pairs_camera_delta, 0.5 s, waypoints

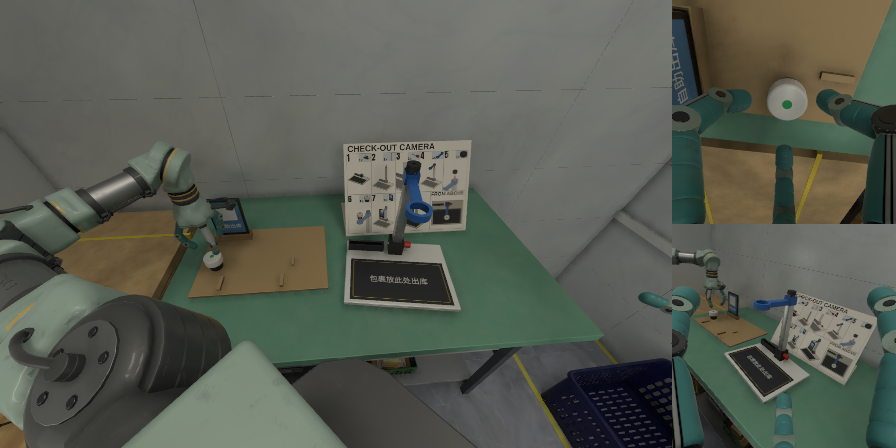R 467 62 307, -70 -53 47, 64 -19 74, 142, tips 0 -82 147, 71 41 147, -71 41 147. L -347 50 682, 1 73 68, 67 50 -55, 63, tips 0 40 146, 34 -20 146, -35 -20 146. Base. Head 41 41. Camera 597, 0 -75 -66

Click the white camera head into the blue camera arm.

R: position x=+0 y=+0 z=+0 thumb thumb_x=+0 thumb_y=+0 thumb_z=+0 middle middle_x=+0 middle_y=+0 middle_z=+0 | L: position x=-8 y=+46 z=+35 rotation rx=-1.6 ry=+0.9 rz=+1.2 grip=+1 thumb thumb_x=+0 thumb_y=+0 thumb_z=+0 index index_x=+0 index_y=-1 index_z=+0 middle middle_x=+0 middle_y=+0 middle_z=+0 | base forward=+0 left=+0 turn_left=+0.0 | head pan=-0.1 tilt=+0.0
